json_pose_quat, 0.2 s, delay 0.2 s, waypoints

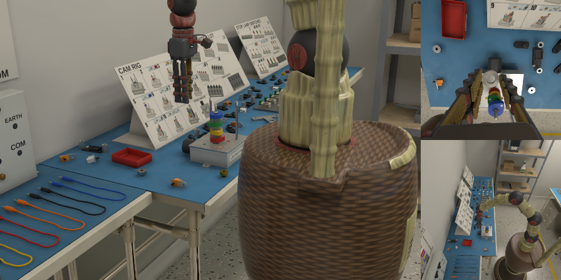R 504 -287 203, 1 0 -100, -2 -100 0, 32. Base. Camera -191 1031 615, 39 -85 -35, -91 -41 -2
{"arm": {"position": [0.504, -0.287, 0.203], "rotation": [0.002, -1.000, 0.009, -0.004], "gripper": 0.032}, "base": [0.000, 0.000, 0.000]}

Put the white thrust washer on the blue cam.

{"arm": {"position": [0.411, -0.293, 0.216], "rotation": [0.002, -1.000, 0.009, 0.001], "gripper": 0.023}}
